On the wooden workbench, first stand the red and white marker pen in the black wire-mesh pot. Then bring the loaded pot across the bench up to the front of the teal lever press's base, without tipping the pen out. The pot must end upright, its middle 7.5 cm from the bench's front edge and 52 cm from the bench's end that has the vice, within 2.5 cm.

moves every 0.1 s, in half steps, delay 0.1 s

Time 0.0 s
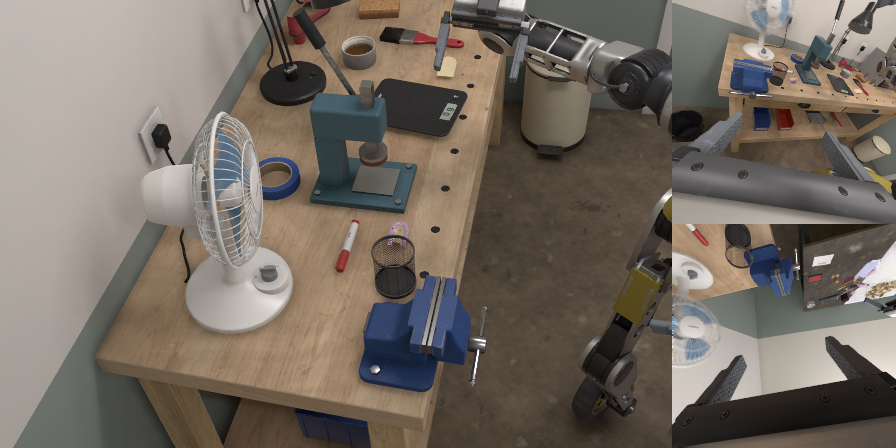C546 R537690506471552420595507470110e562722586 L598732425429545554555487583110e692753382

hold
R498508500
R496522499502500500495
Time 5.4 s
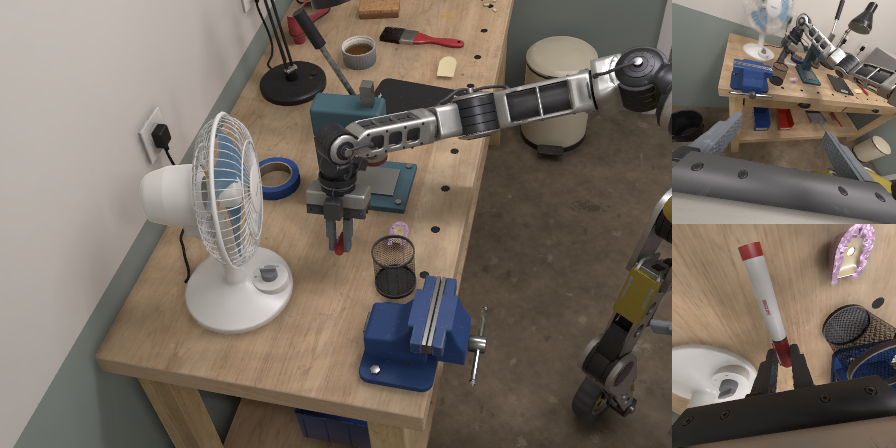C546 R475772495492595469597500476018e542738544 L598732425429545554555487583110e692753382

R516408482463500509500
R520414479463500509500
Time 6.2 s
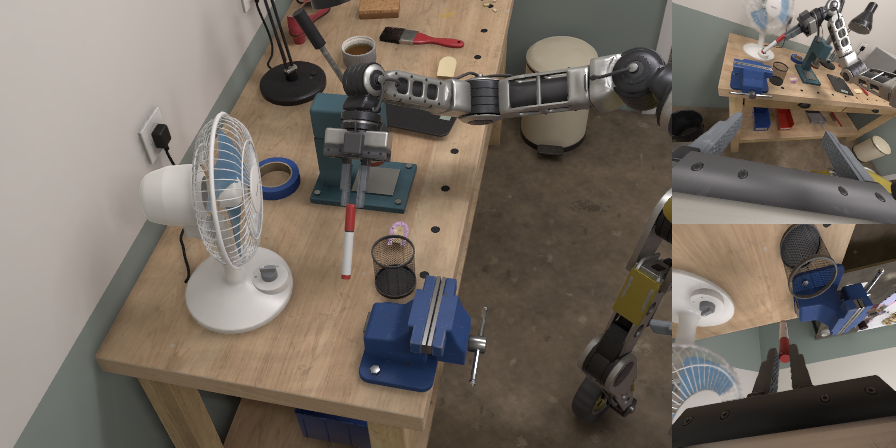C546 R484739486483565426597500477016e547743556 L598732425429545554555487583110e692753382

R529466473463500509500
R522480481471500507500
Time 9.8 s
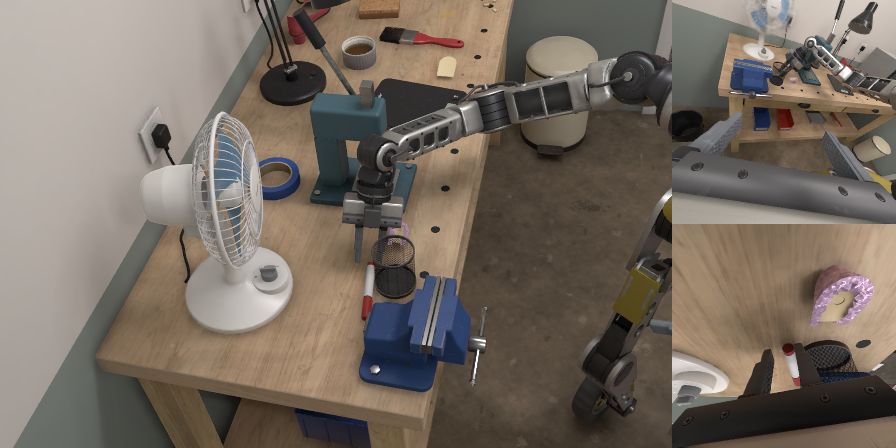C546 R487788495484589457599513491030e553752560 L598732425429545554555487583110e692753382

R491508488
R489502486
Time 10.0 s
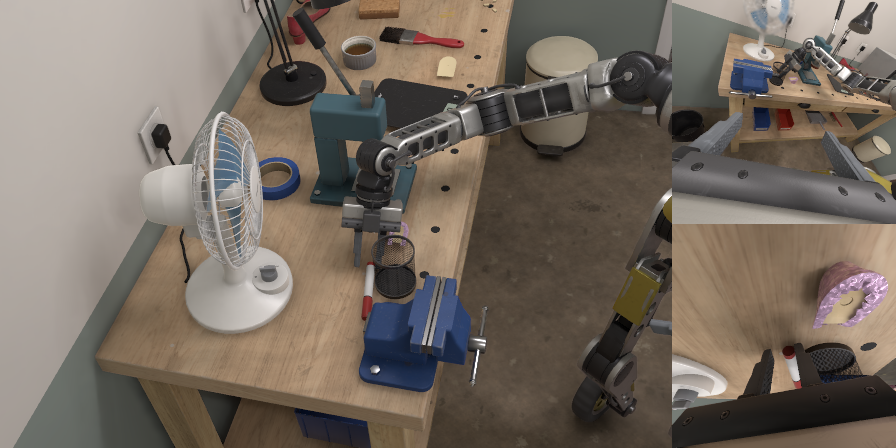C546 R486789494484589457599513491030e553753559 L598732425429545554555487583110e692753382

R491502490500500502479
hold
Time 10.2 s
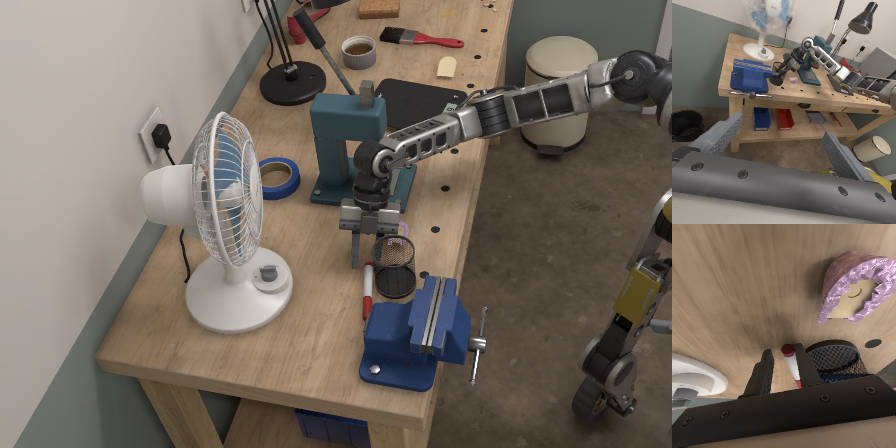C546 R485789492484589457599514491016e552753557 L598732425429545554555487583110e692753382

hold
R500502500
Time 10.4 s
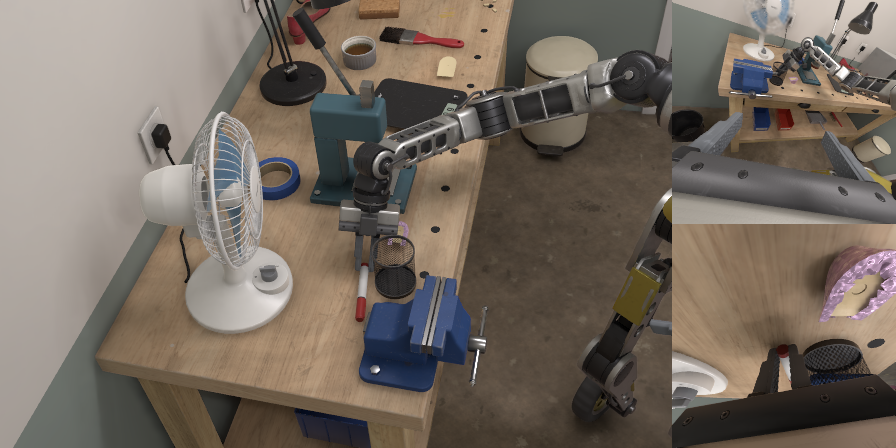C546 R485789492483589457599514491014e552753557 L598732425429545554555487583110e692753382

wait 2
R498488500
R498472502
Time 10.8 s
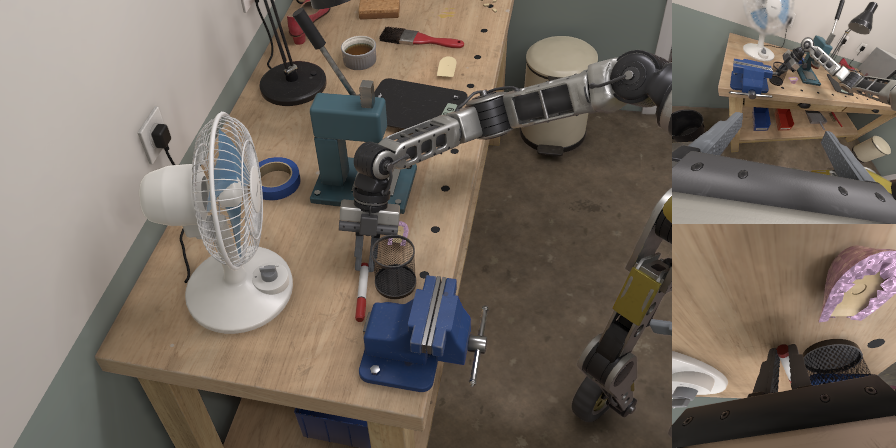C546 R485789492483589458599514491014e552753557 L598732425429545554555487583110e692753382

R498442502
R498420502500498500500
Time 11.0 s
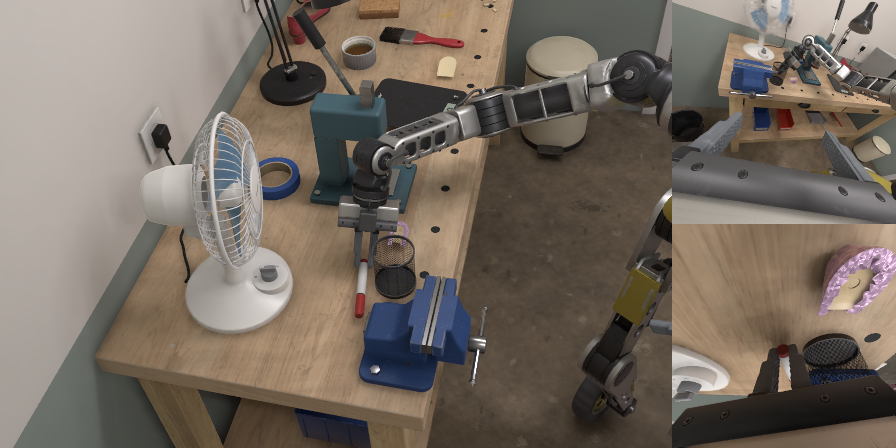C546 R485783492483589457599514491015e551751557 L598732425429545554555487583110e692753382

R498420502508490506500
R500430500516480515500e482474484
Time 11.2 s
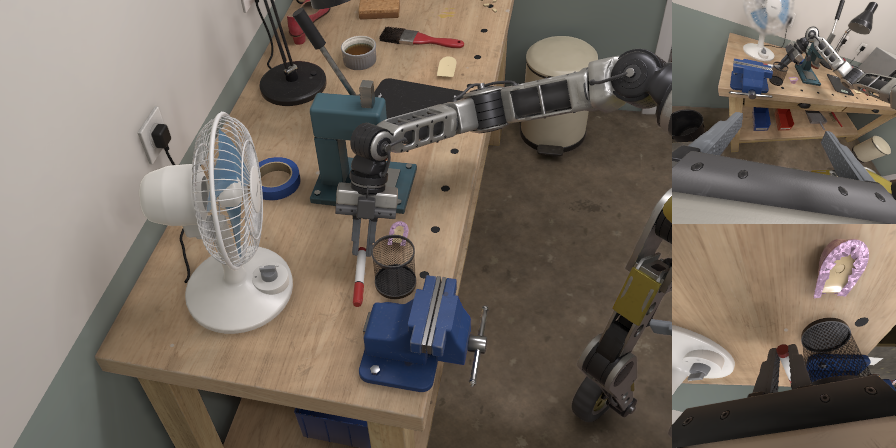C546 R484774493483590459599516495014e549747556 L598732425429545554555487583110e692753382

R500438498521474518500
R502444498522472517500
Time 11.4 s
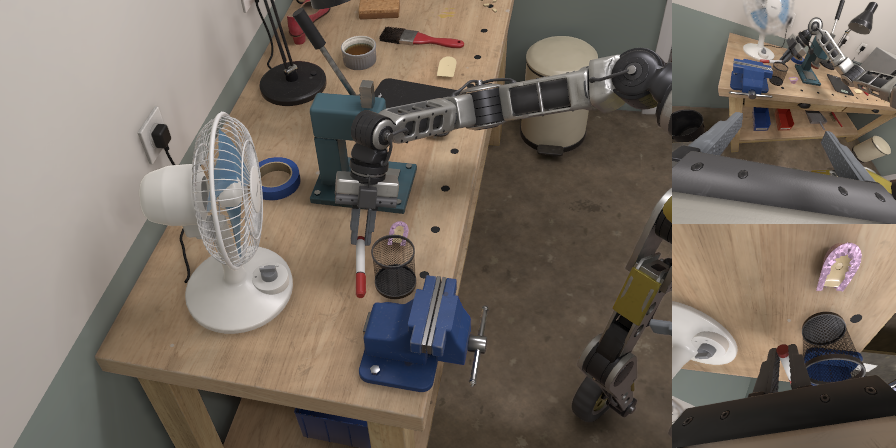C546 R485769492481591463598521503014e548746556 L598732425429545554555487583110e692753382

R503446497522474517500
R503448495521474518500
